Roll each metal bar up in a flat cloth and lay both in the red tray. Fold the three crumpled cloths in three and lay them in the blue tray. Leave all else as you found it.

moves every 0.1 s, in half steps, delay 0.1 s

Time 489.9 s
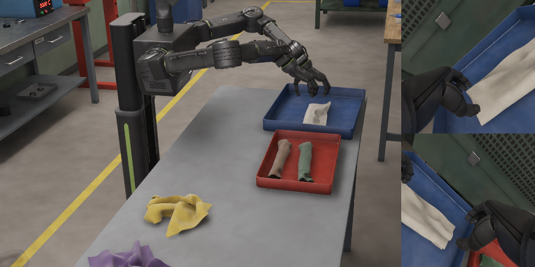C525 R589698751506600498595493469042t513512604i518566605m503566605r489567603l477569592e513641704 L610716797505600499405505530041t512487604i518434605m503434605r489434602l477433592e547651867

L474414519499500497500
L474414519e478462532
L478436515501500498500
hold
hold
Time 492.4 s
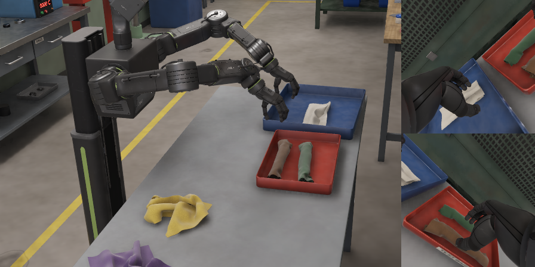C525 R552698696506600498595493469042t513512604i518566605m503566605r489567603l477569592e477641653 L568698746507600498405507531041t512487604i518434605m503434605r489434602l477433592e508644822

B477430499
B477429499
B476429498
B476429498
B477429498
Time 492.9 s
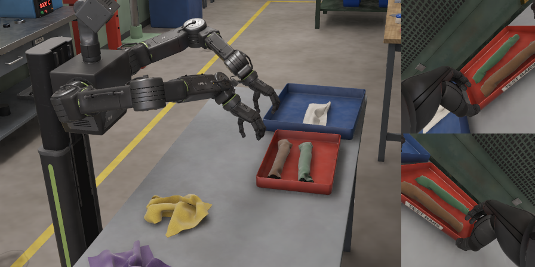C525 R529698663506600498594493468042t513512604i518566605m503566605r489567603l477569592e454641620 L545698712507600498405507532041t512487604i518434605m503434605r489434602l477433592e486644790

B477429499
B477430499
B478432498
B479435498
B479437499
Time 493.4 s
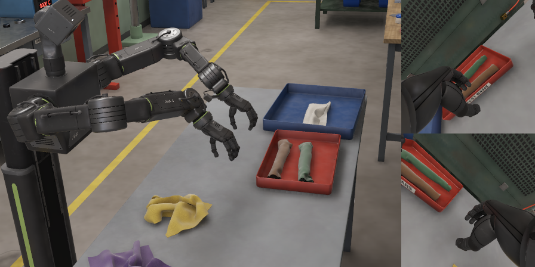C525 R506698630507600498594493467042t513512604i518566605m503566605r489567603l477569592e430641588 L523698679507600498406507532041t512487604i518434605m503434605r489434602l477433592e463644757

B480440499
B482443499
B483447498
B484451499
B485456499
